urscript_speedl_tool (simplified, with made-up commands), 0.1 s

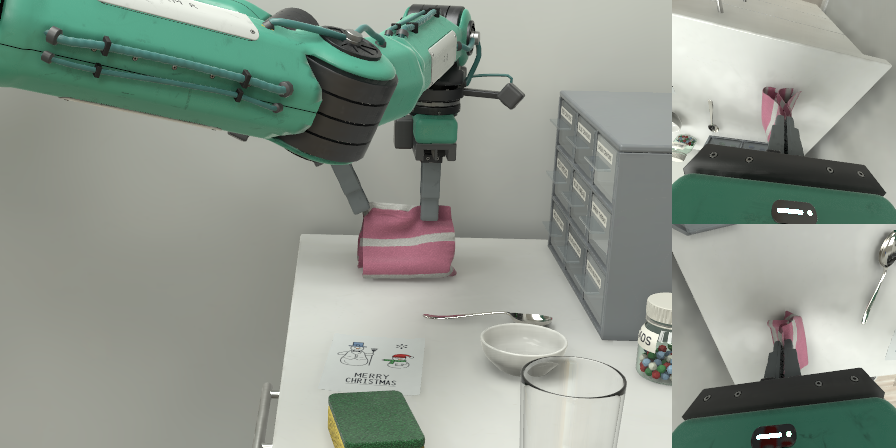R 120 360 1306, 1 100 1, 0 1 -100, 3. L 35 353 1309, 43 90 3, -2 -3 100, 2. Camera 440, 1 28 96, 100 -2 0

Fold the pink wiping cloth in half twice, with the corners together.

right: speedl(in_tool([-0.001, 0.011, 0.024, 0.00, 0.00, 0.00]), a=5)
right: rq_move(254)
left: speedl(in_tool([0.012, -0.007, 0.024, 0.00, 0.00, 0.00]), a=5)
left: rq_move(245)
